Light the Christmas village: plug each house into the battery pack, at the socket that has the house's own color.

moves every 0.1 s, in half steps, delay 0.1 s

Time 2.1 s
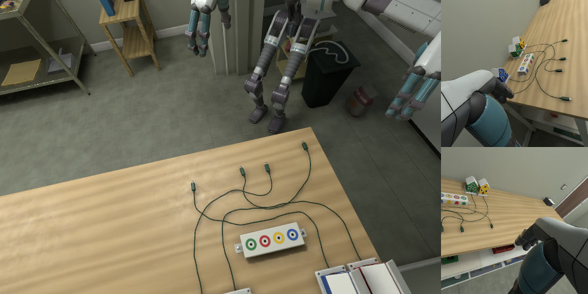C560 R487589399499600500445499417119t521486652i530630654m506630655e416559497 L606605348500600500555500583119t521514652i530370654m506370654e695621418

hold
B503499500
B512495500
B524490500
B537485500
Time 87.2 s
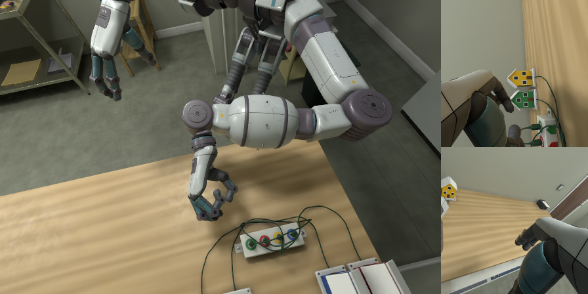C560 R432589363499600500445499417119t521486652i530630654m506630655e362559460 L491636285565555447554515583015t524466633i526417635m509446592e584620342

hold
hold
hold
hold
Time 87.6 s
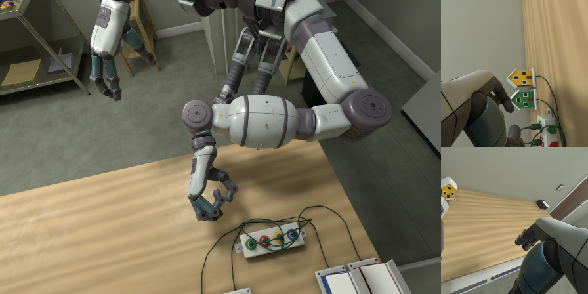C560 R432589363499600500445499417119t521486652i530630654m506630655e362559460 L491636285565555447554515583015t524466633i526417635m509446592e584620342

hold
hold
hold
hold
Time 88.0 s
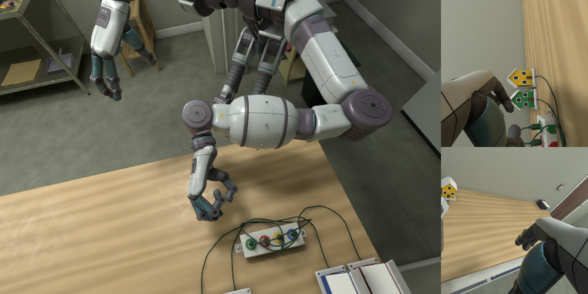C560 R433589363499600500445499417119t521486652i530630654m506630655e362559460 L491636285565555447554515583015t524466633i526417635m509446592e584620342

done
